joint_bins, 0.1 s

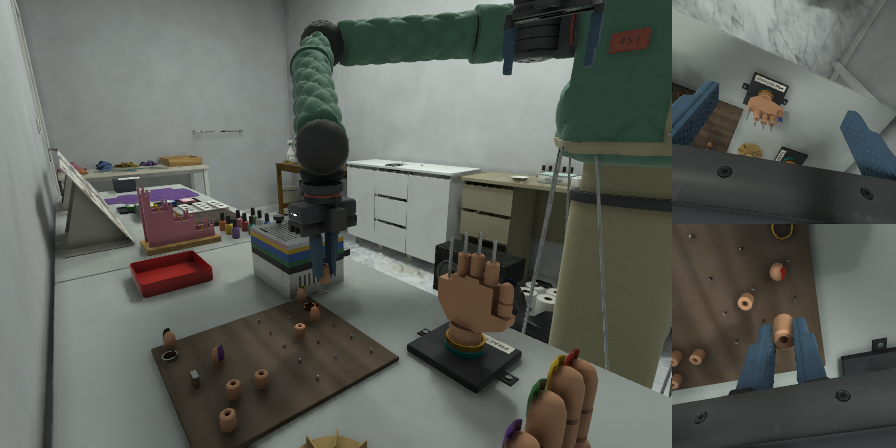R joints 91 55 -119 101 84 -62 -31, 744 -373 926, 0 -1 -100, -98 19 0, 17. L joints 144 3 -121 128 131 -45 91, 441 -134 1262, 0 0 -100, 0 100 0, 110. Torso joints 838. Base. Camera 1161 31 1167, -72 -64 -27, -66 75 -2

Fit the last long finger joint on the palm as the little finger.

130 127 129 135 126 125 136 0 128 128 128 128 128 129 128 255 129 128 128 128
